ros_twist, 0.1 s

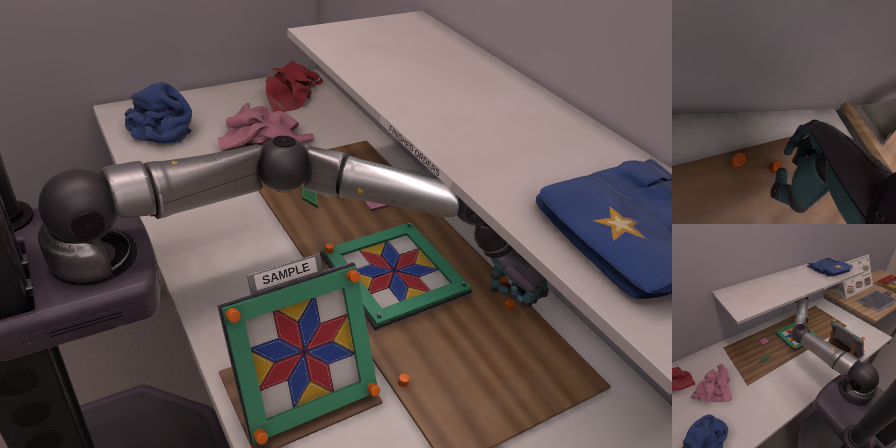R 761 -287 34, 0 0 -100, 69 -72 0, 10, tips 17 29 106, 17 65 108, 7 44 74, -10 40 66, -22 39 60. Base. Camera 52 -810 851, 39 67 -64, 89 -45 7

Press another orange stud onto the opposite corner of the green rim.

twist: {linear: {x: -0.003, y: -0.002, z: -0.055}, angular: {x: 0.00, y: 0.00, z: 0.00}}
gripper: {position: 0.010}
thumb: {thumb_x: 0.000, thumb_y: 0.000, thumb_z: 0.000}
index: {index_x: 0.000, index_y: 0.000, index_z: 0.000}
middle: {middle_x: 0.000, middle_y: 0.000, middle_z: 0.000}
ring: {ring_x: 0.000, ring_y: 0.000, ring_z: 0.000}
little: {little_x: 0.000, little_y: 0.000, little_z: 0.000}
cmd_vel: {linear: {x: 0.000, y: 0.000}, angular: {z: 0.00}}
